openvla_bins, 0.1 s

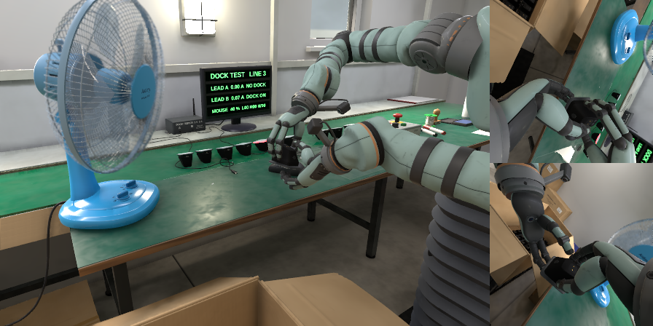R 87 -19 712, -18 97 16, -72 -2 -69, 31, tips 14 17 104, 19 60 105, 4 61 105. L 98 -7 687, -36 -36 86, 29 -92 -26, 57, tips 13 -4 104, 18 -74 105, 4 -74 105. Camera 1118, -1 -94 -33

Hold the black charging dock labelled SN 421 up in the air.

128 128 128 128 128 128 51 128 128 128 128 128 128 128 128 128 125 125 135 128 128 128 179 128 128 128 128 128 128 128 128 128
